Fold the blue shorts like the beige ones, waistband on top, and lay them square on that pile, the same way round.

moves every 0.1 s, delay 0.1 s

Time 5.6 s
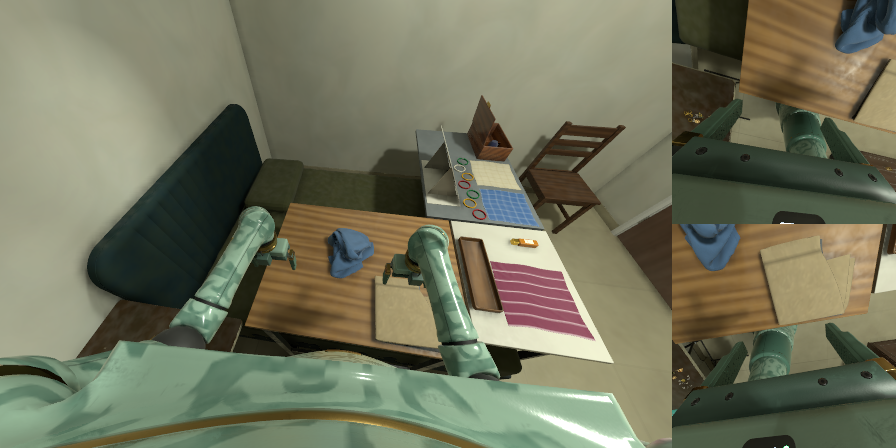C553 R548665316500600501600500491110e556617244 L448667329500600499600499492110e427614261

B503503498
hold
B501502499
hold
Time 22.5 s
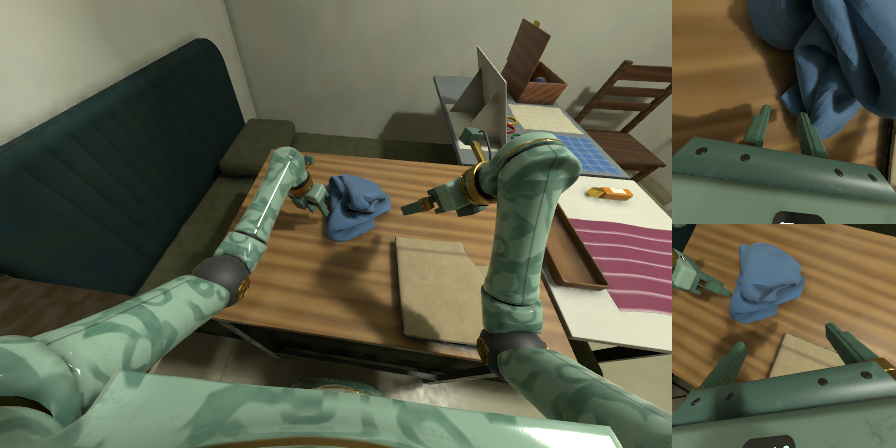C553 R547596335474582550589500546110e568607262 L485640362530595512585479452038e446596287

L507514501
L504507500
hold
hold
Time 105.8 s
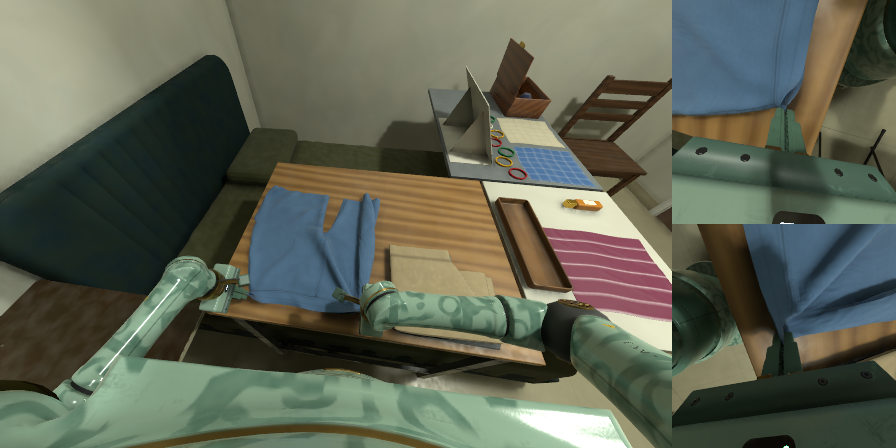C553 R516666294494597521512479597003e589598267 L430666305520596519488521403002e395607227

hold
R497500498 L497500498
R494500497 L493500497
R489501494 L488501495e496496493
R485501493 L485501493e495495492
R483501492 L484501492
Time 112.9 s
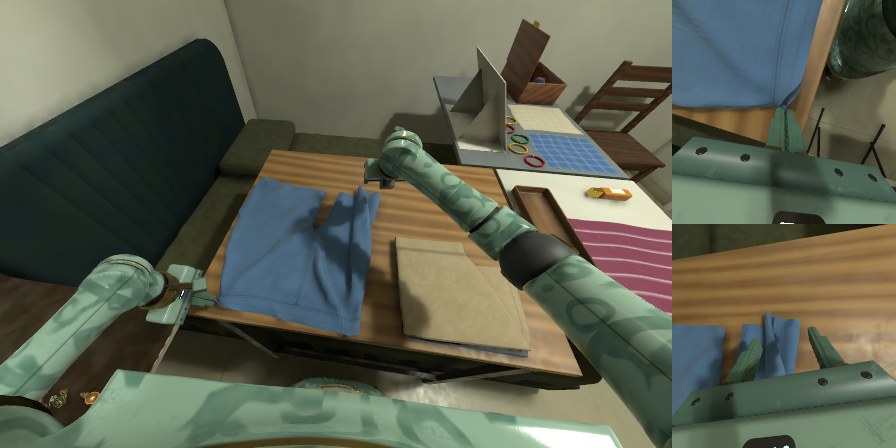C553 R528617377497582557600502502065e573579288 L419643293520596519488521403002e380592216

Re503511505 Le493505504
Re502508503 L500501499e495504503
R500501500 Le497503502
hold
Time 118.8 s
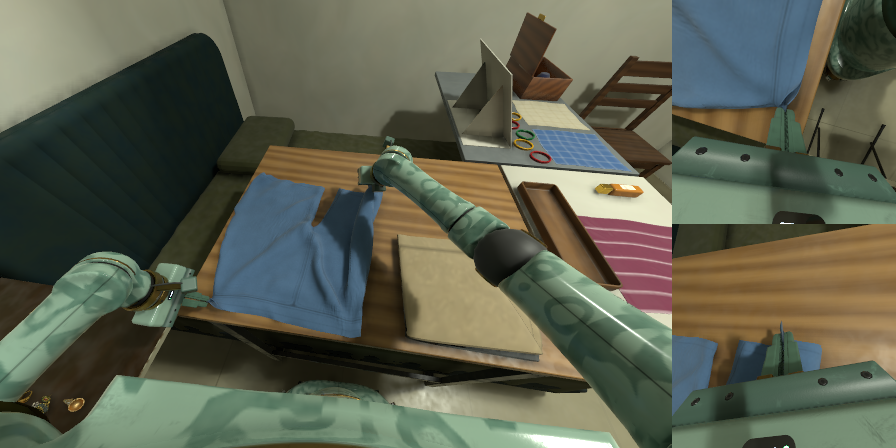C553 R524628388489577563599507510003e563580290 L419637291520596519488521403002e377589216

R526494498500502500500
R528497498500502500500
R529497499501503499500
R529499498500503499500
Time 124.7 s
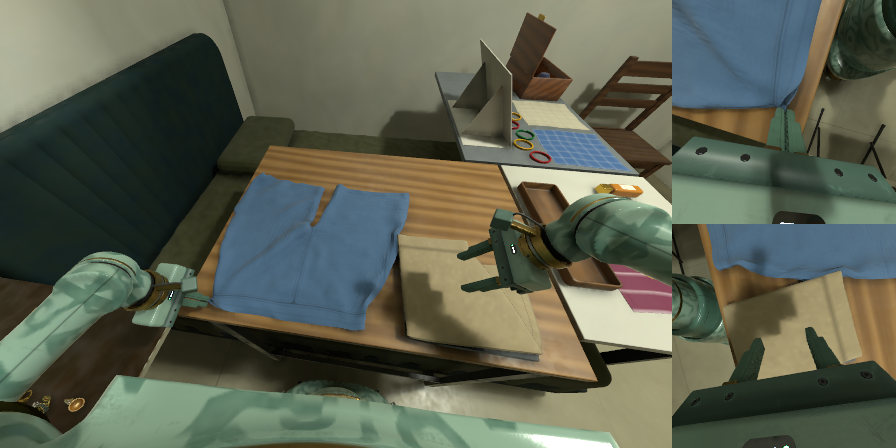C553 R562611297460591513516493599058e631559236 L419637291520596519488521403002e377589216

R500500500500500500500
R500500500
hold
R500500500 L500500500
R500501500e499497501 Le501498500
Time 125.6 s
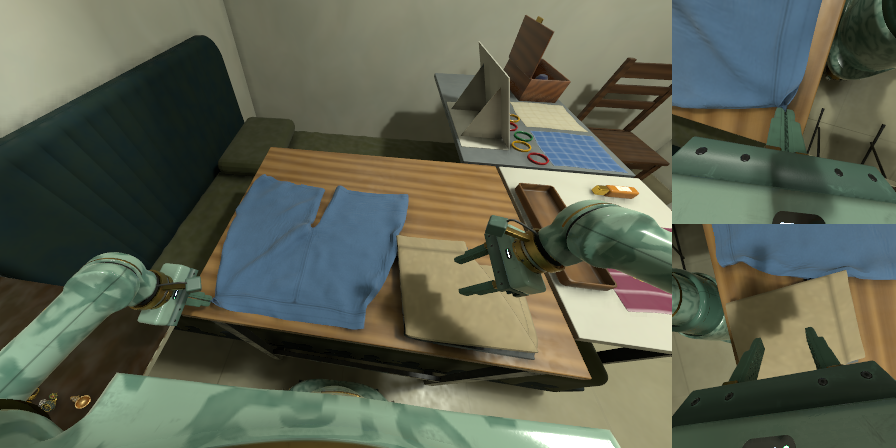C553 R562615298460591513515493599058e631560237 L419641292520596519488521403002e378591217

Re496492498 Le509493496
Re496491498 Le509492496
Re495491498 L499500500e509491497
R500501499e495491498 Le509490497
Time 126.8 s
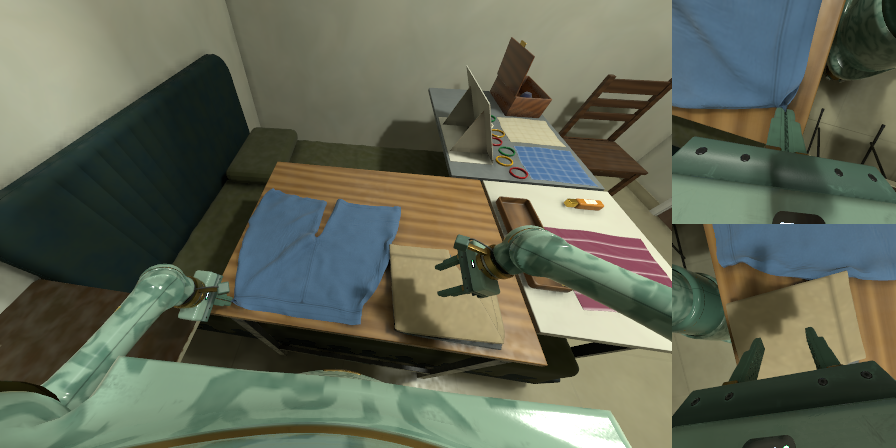C553 R563640306460591513515493599058e626574243 L419666301520596519488521403002e390604221

Re495492499 Le507490500
Re496494499 Le505491500
R500499499 L500498500
Re498496500 Le502495500
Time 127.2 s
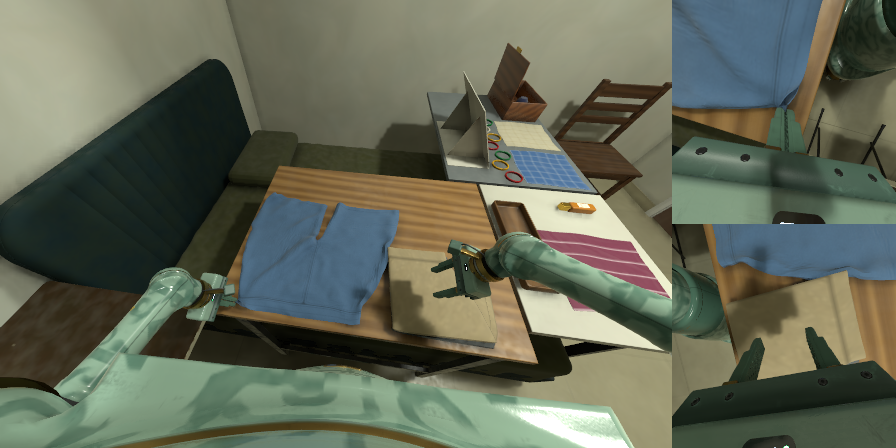C553 R563647308460591513515493599058e624576244 L420673302520596519488521403002e393605223

hold
hold
hold
hold
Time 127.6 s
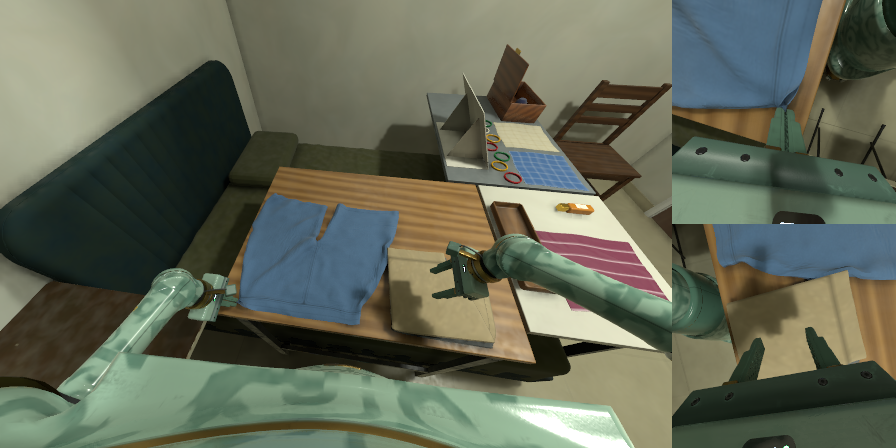C553 R563648308460591513515493599058e623577244 L420674302520596519488521403002e394605223

L500493500500503500500
L502486500500506500500
L505479499499509500500
R500499500 L508475499499511500500
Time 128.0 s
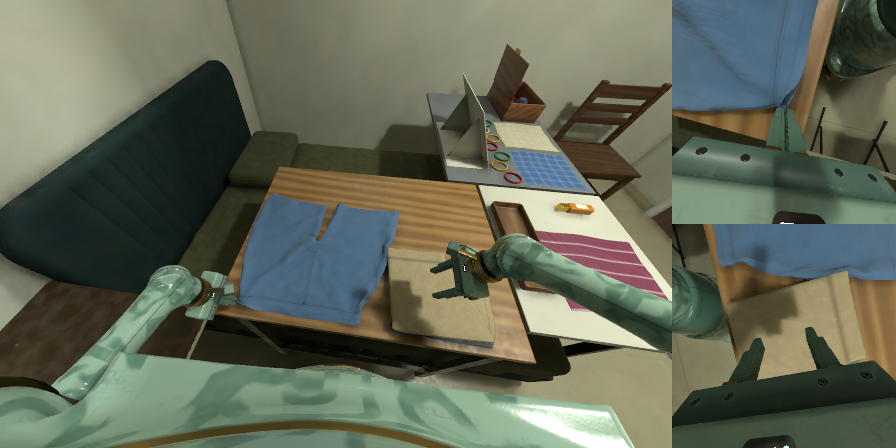C553 R563648308460591513515493599058e623577244 L420670302521596518482521404002e392604224

L510473499499512500500e489492510
L513472498499513500500e490493511
L515473498499513500500e490493512
L518475497500513500500e492494513
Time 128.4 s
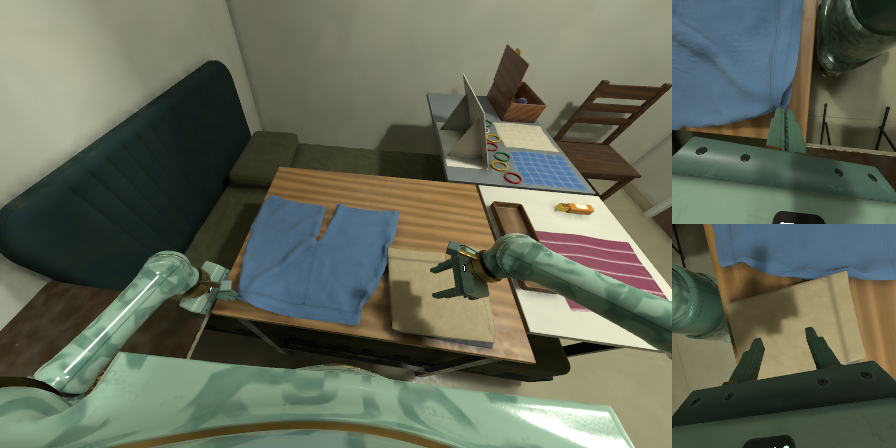C553 R563648308460591513515493599058e623577244 L425659302523597513465520409002e387601227

L522477497500513499500e495496513
L525478496501512499500e498499514
L528480497501512499500e501501515
L530483496501512499500e504503516
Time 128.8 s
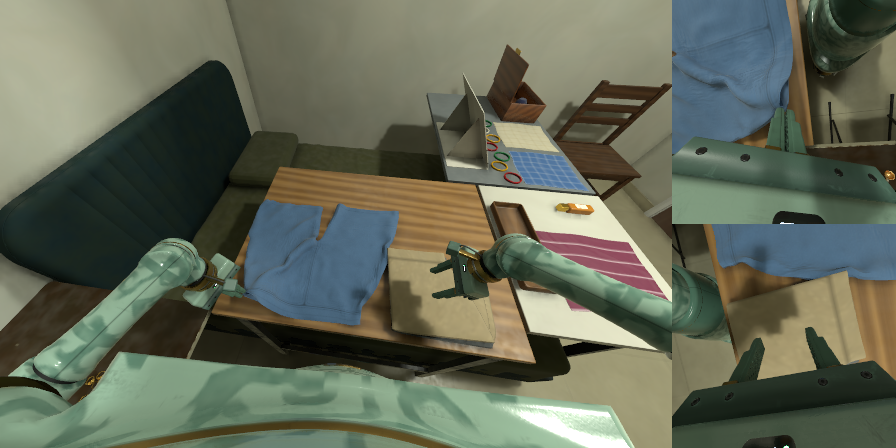C553 R563648308460591513515493599058e623577244 L435649301525596509449522417002e385599233

L530486496501511499500e506505516
L530489496501510499500e509507515
L530490496501511499500e511508515
L531491495501511499500e513509515
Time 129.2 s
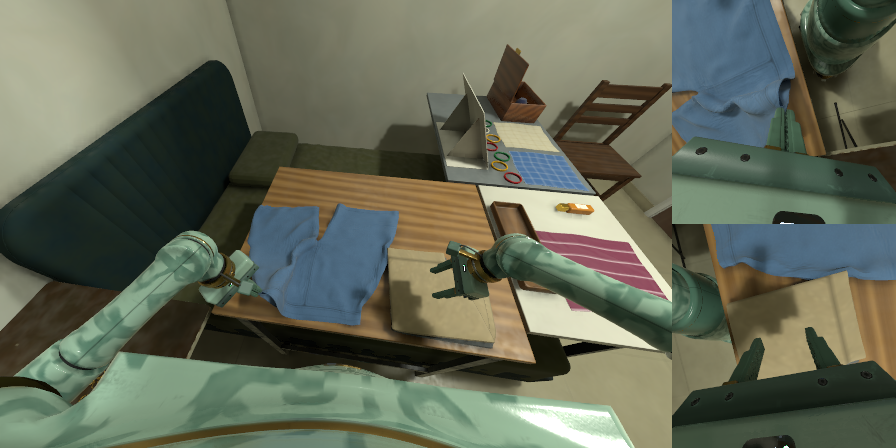C553 R563648308460591513515493599058e623577244 L448644299527596507436523426002e387602239

L533493495501510498500e515510514
L533494495502510498500e517510514
L532496495502510499500e519510513
L532498495501510499500e521510511
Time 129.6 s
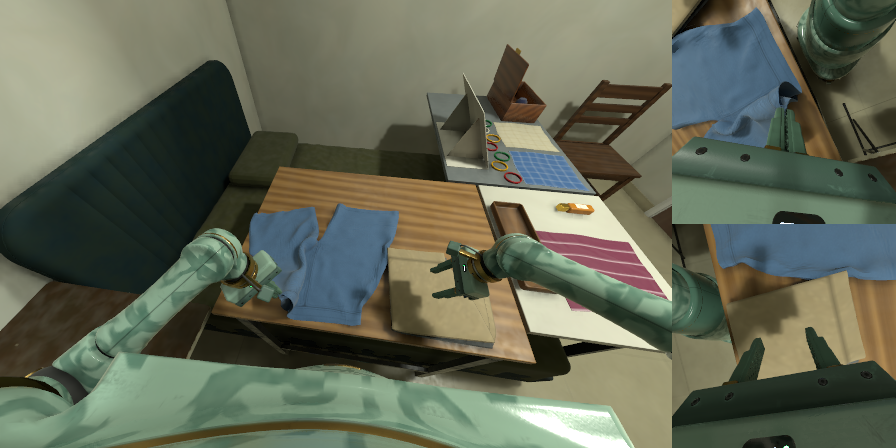C553 R563648308460591513515493599058e623577244 L462641297530595504426526438002e394606245

L532501495501510498500
L532503495502510498500
L532504495503510498500
L532506495502510499500e525510505
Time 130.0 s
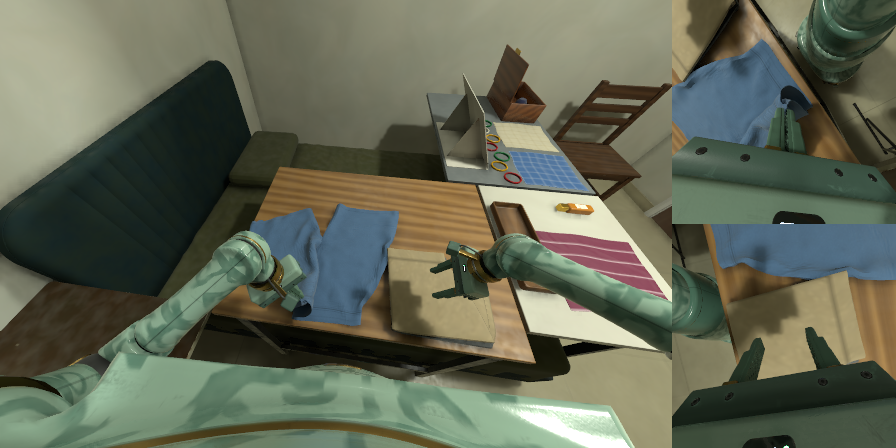C553 R563648308460591513515493599058e623577244 L475642296532595502418529450002e403610250

L531507495502510499500e525510504
L531508496502510498500e523508503
L530510496503511497500e521506502
L529512495503511498500e520505501
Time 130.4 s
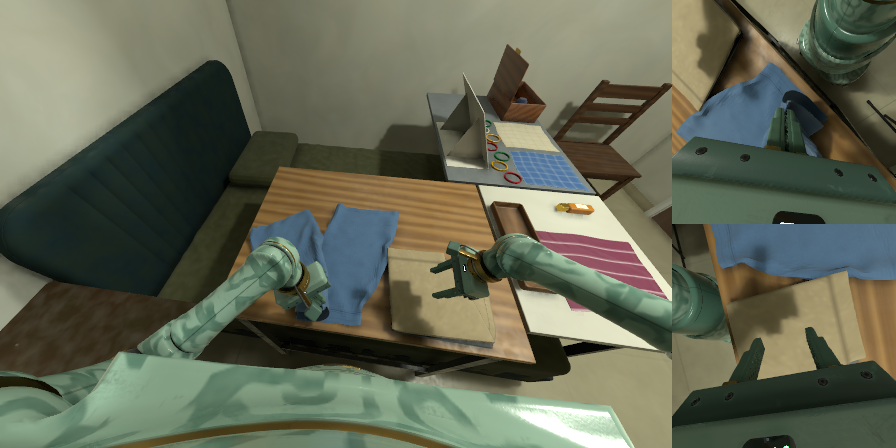C553 R563648308460591513515493599058e623577244 L489645294534594500412532464002e413614252

L529515495503511498500e519504500
L528518495503511498500e517504500
L524521496503511497500e514503499
L520522496503512497500
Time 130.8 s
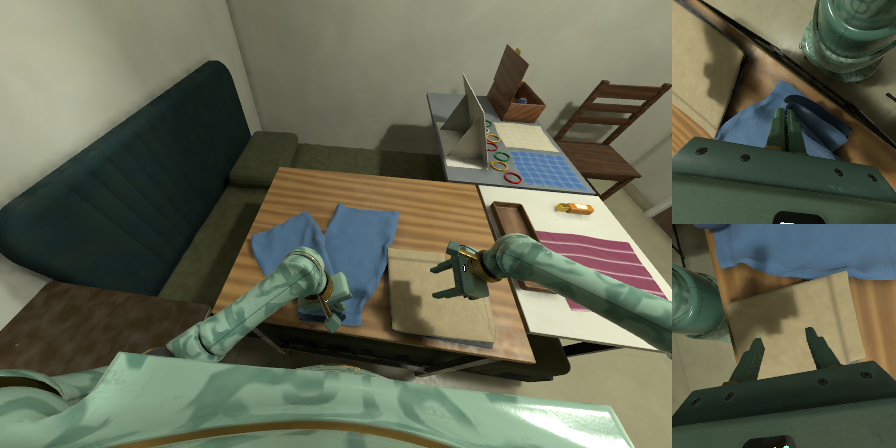C553 R563648308460591513515493599058e623577244 L502654292537593497408536483002e423616253

L516524496504512497500
L514526497504512497500
L511527498504512497500
L509526498504511497500
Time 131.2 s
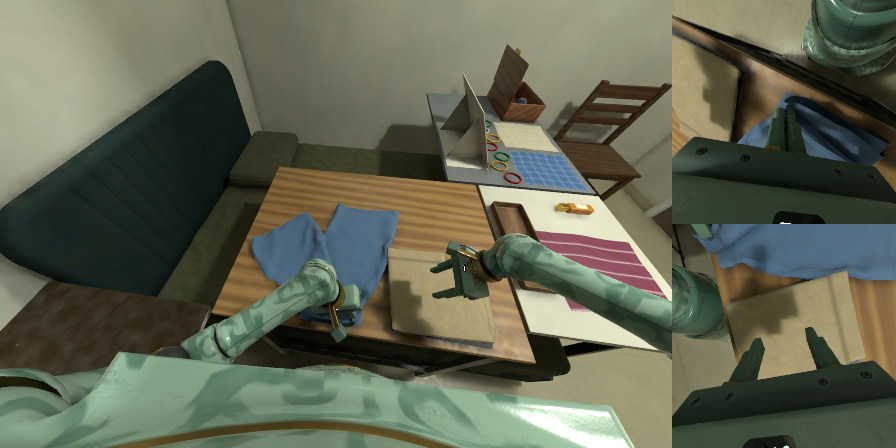C553 R563648308460591513515493599058e623577244 L508663291540592495408540499002e426616253

L505521499503509498500
L503516499502507499500
L501509499
hold
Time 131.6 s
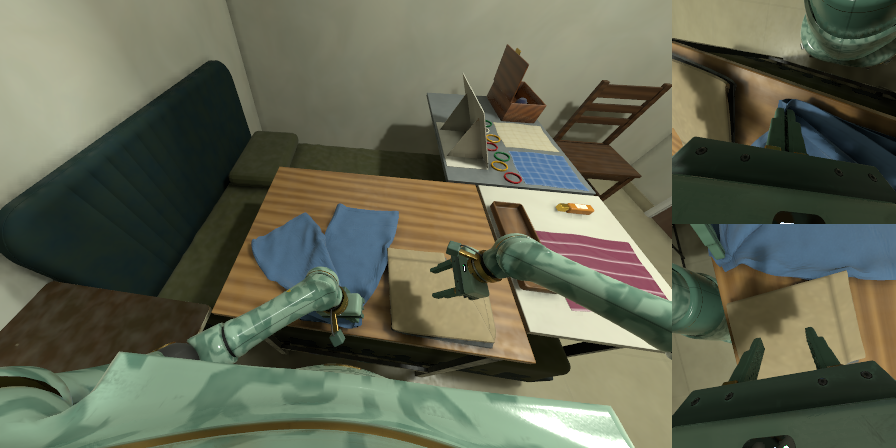C553 R563648308460591513515493599058e623577244 L511672290542591494410542512002e427616254

hold
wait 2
L501500500500500500511
L502500500500500500524
hold
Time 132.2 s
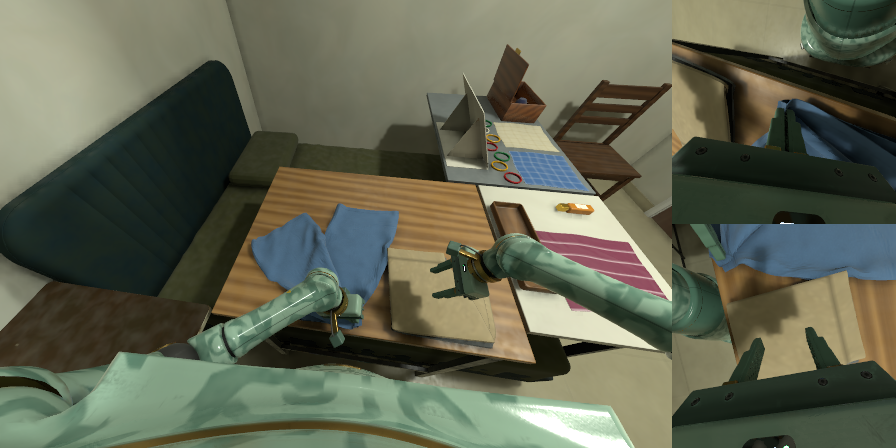C553 R563648308460591513515493599058e623577244 L511672290541591494410542512016e427616254

hold
hold
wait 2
L497489500
L493478500500500500504e493499499
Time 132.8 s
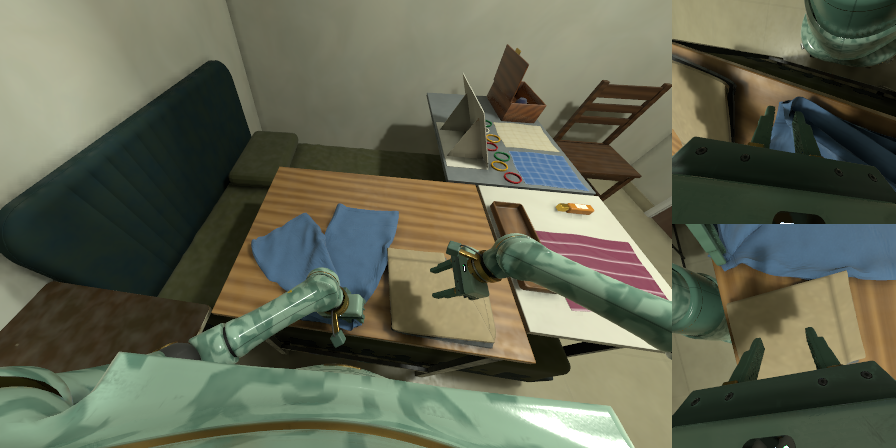C553 R563648308460591513515493599058e623577244 L511671290541591494410542512026e427616254

L489469501e489498500
L487466501500499500505e487497503
L485471503499494501500e487498501
L483479504497488502500
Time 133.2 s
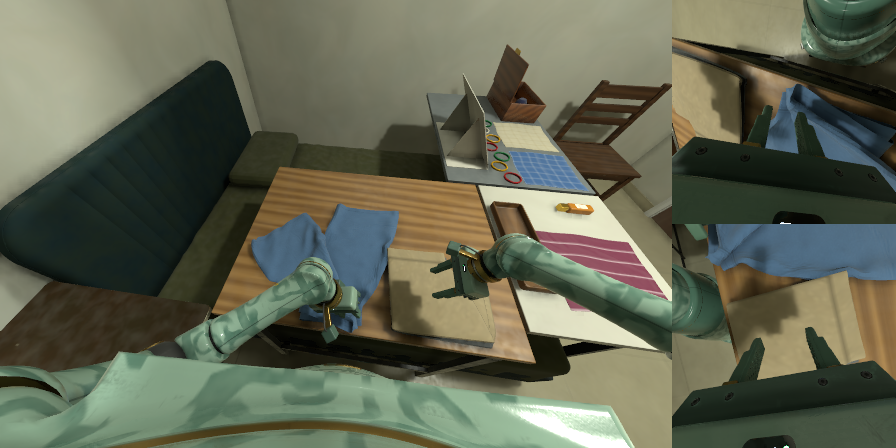C553 R563648308460591513515493599058e623577244 L506659291542591495410542510032e423615255

L482485505496484503500
L482487505496482503503
L483488507496482503500
L483489508496482503500
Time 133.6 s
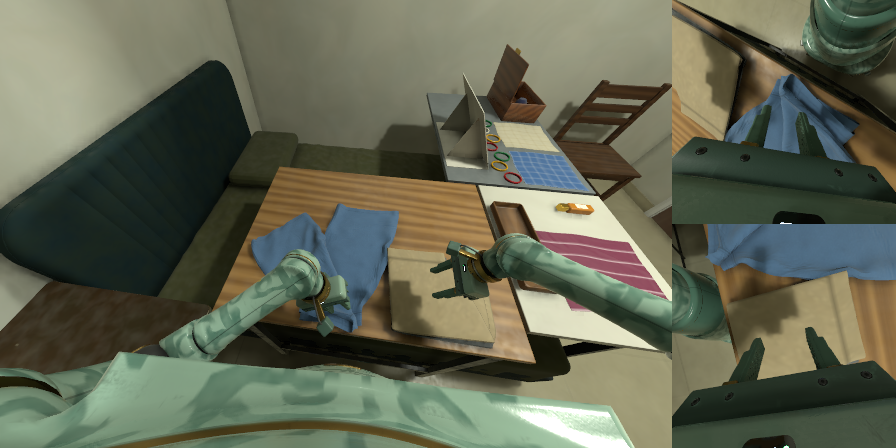C553 R563648308460591513515493599058e623577244 L498652293539592500409538486035e418615253

L482490508496482503500e496500496
L482491509496482503503e497500496
L482492509496482503500e497499499
L482493510496482503500e497499501
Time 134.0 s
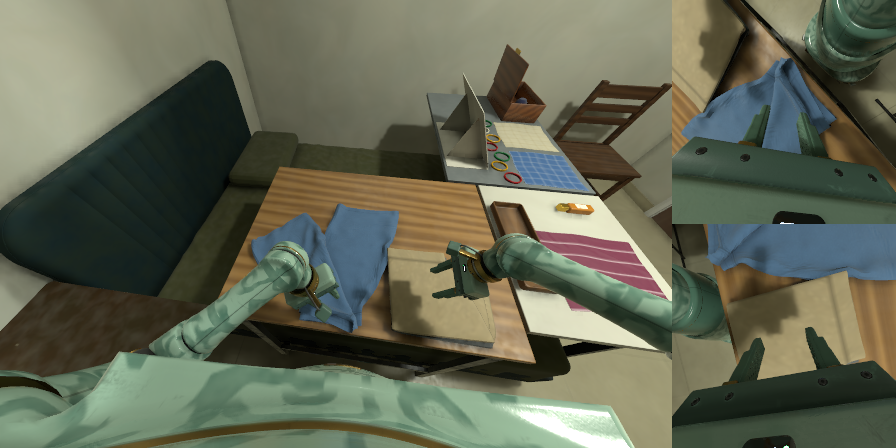C553 R563648308460591513515493599058e623577244 L491648297534594504414533460038e416615252

L482493511496482503500e497499501
L482494511496482503503e498499502
L482495511496482503500e498499502
L481496511496482503500
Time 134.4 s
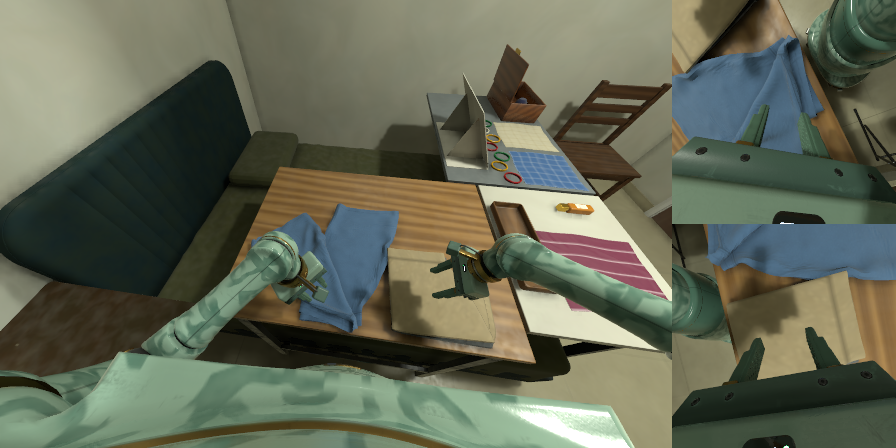C553 R563648308460591513515493599058e623577244 L483645301529596506427526436041e415614252

L481496511497482503500
L481497511497482504503
L481498510496483503500
L481499510496482503500
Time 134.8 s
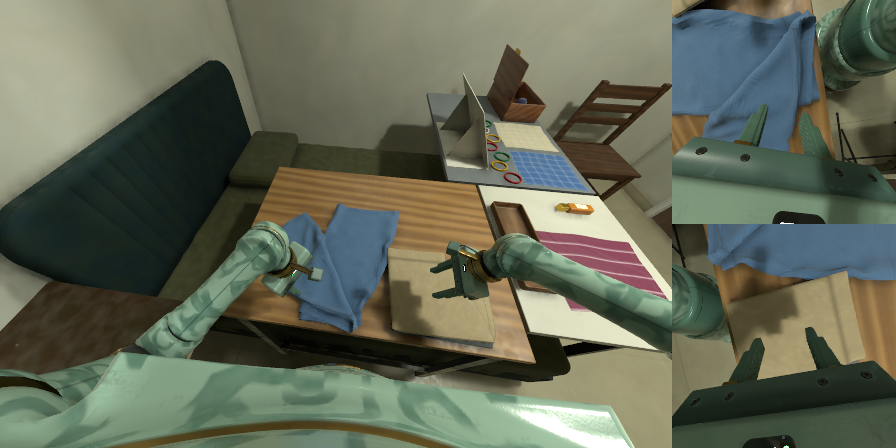C553 R563648308460591513515493599058e623577244 L475644306522597508446519418044e414613254

L481500511498482502500e498500499
L480500511499482501500e498500496
L479500511500481500500
L478500512500481501503
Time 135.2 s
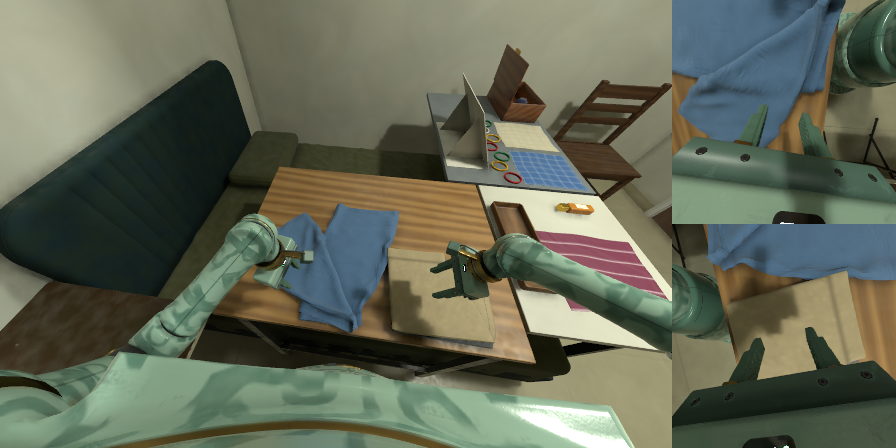C553 R563648308460591513515493599058e623577244 L466644311517598510470515406044e412613254

L478500513500482501500
L477499514500482500500
L476499514500481500500
L476499513500481501503e499500500
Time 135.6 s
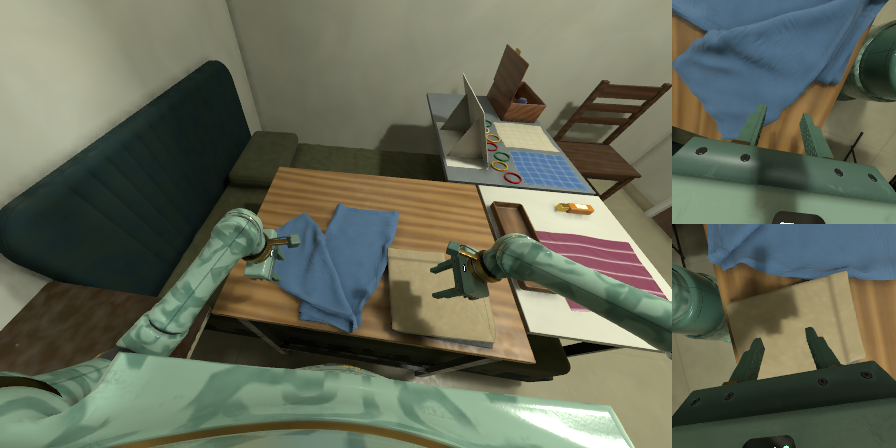C553 R563648308460591513515493599058e623577244 L457644316514598514497515401047e409612253

L477500513500481501500
L478500514500481500500
L478499514500482500500
L478499513500482501500
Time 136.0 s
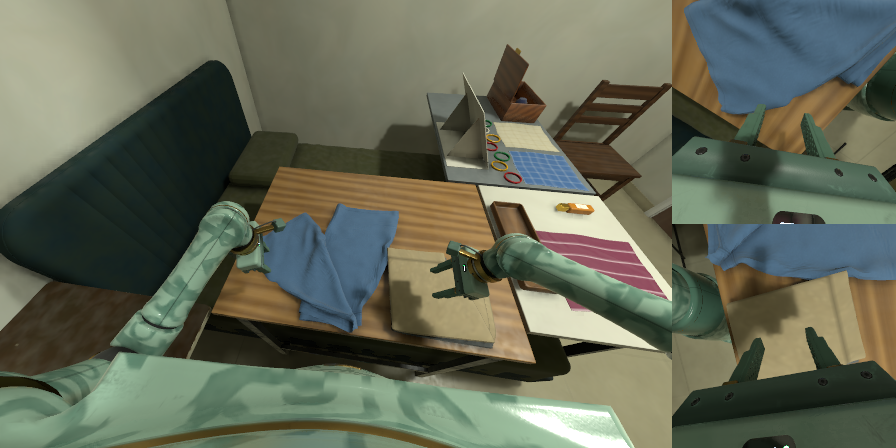C553 R563648308460591513515493599058e623577244 L447644322509598517525514404050e408612253

L479499513500481501500
L481500513500481501503
L483500513500481501500e506501506
L484499512500482500500e508501506
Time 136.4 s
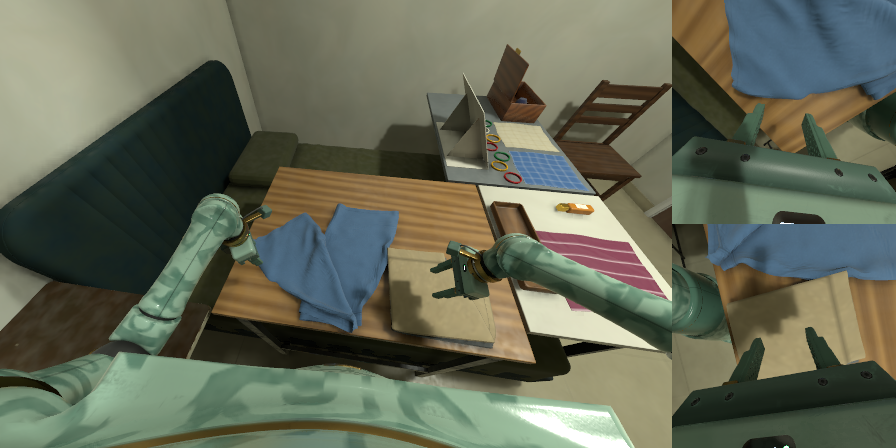C553 R563648308460591513515493599058e623577244 L438644328503598518550514415053e408611255

L486499511500482500500
L488499510500481501500
L491500509500481500500
L492500509501482499503
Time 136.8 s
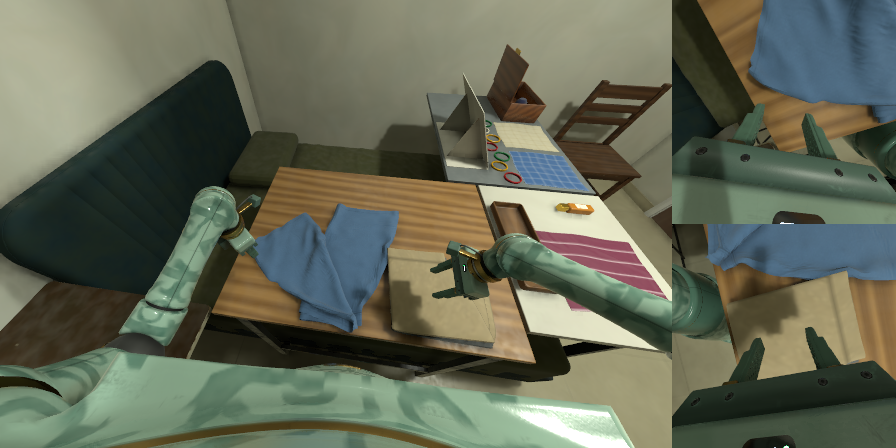C553 R563648308460591513515493599058e623577244 L433644333497598517572514432053e411611258

L493499510501482498500
L494500509501481497500
L493500509502481498500
L494500509502482498500
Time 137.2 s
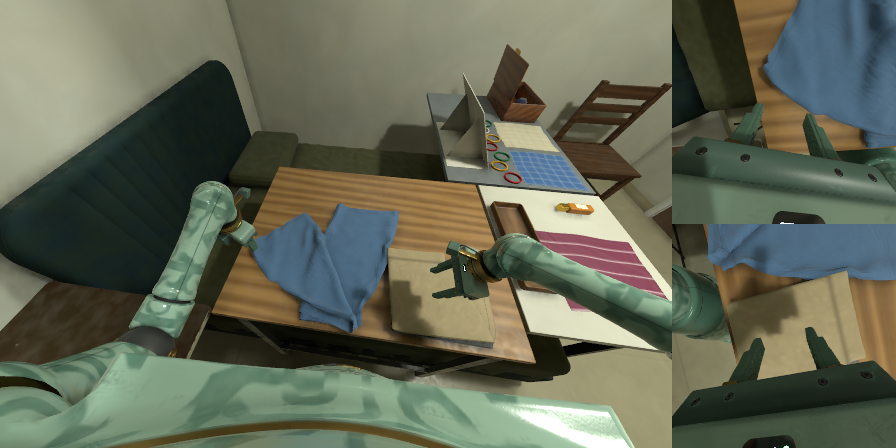C553 R563648308460591513515493599058e623577244 L429644337495598517590512457056e415612261

L494500509502482498500
L494501508502482498500
L495501508502482497500
L495501508502481497503
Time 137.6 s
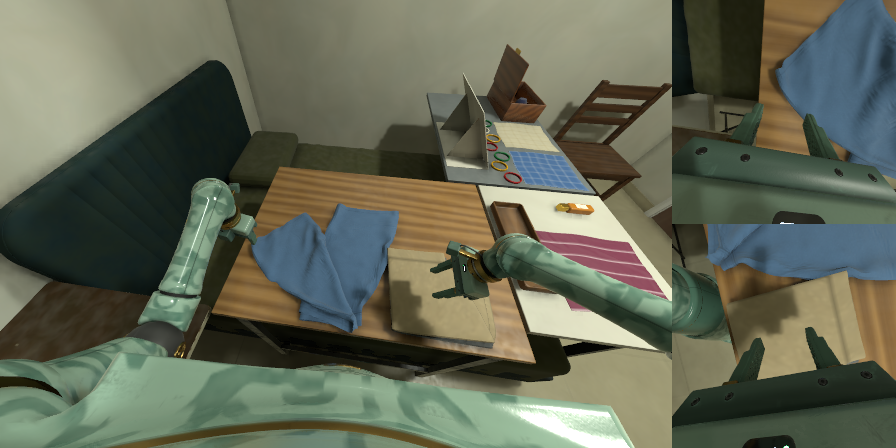C553 R563648308460591513515493599058e623577244 L427645341494598518598509483056e419612263

L496500508502481498500
L496501508502482498500
L496501508502482498500
L497501508501482497500
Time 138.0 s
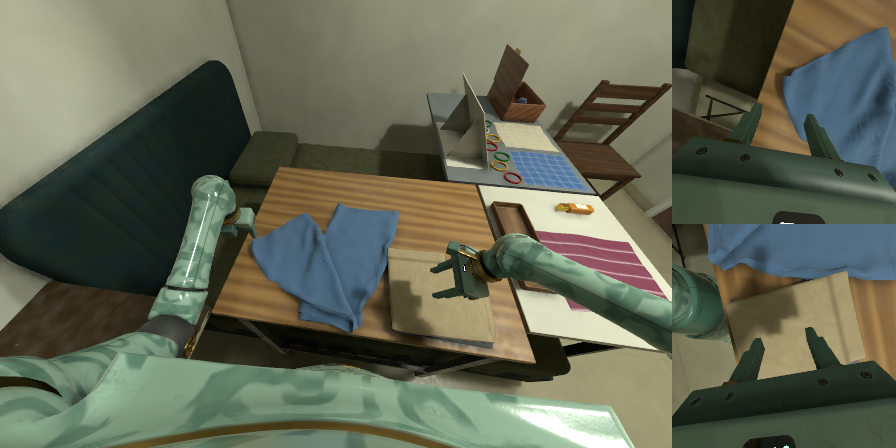C553 R563648308460591513515493599058e623577244 L425645345492598519599506511059e422612265

L498501507501482497500
L498502506502482498500
L498501506502483498500
L499501506502484498500
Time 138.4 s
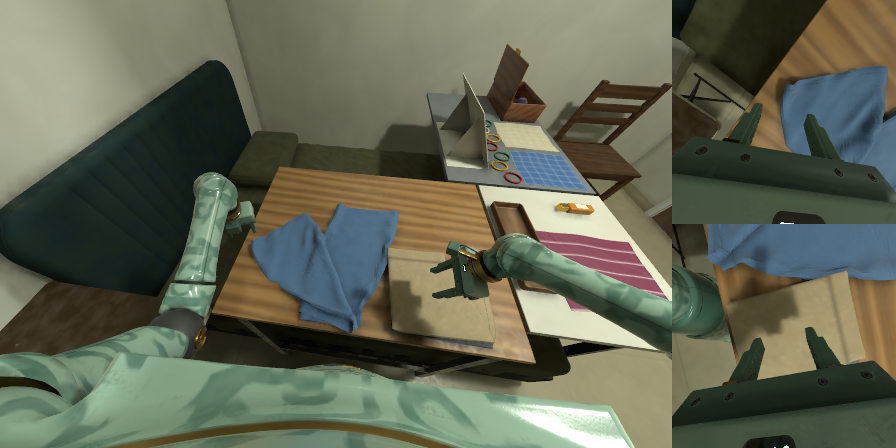C553 R563648308460591513515493599058e623577244 L424646347491598518594502534059e426611267

L500501505501487499500
L500500503501491499500
L500499501501495499500
L500500500
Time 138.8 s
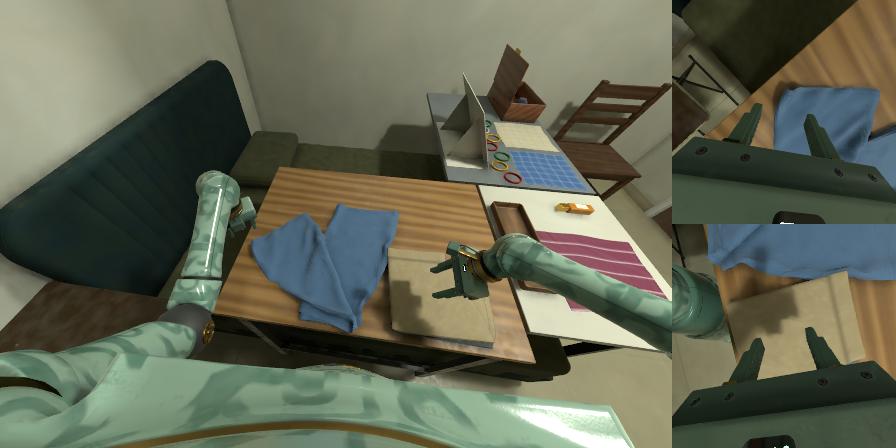C553 R563648308460591513515493599058e623577244 L424646349490598518586500550059e429611269

hold
hold
R492500497499500500497 L501502500500502500500
R484500494498500500500 L501505500500503500497
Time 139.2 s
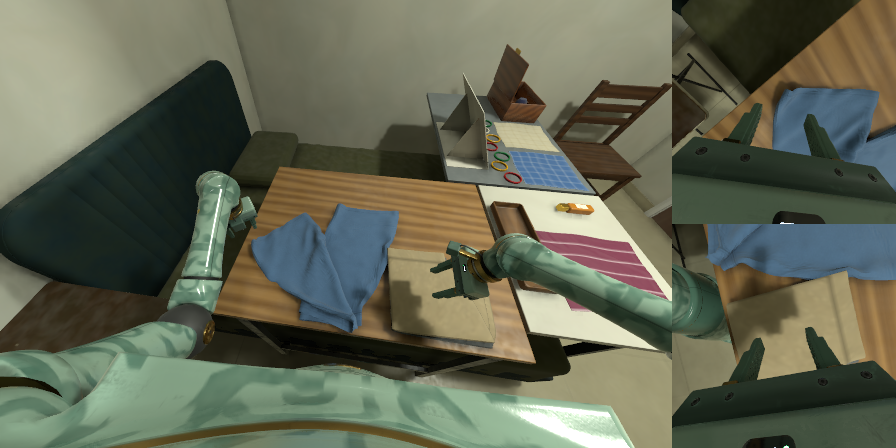C553 R561648308460591512515493599055e623577244 L424647349490598518587499550059e429611269

R475500491497499501493 L501509500499504501500
R469500488495499501484 L501512501500504501496
R464502486495499501500 L501514501500505500500
R462503486495500501491 L502517501500506500497
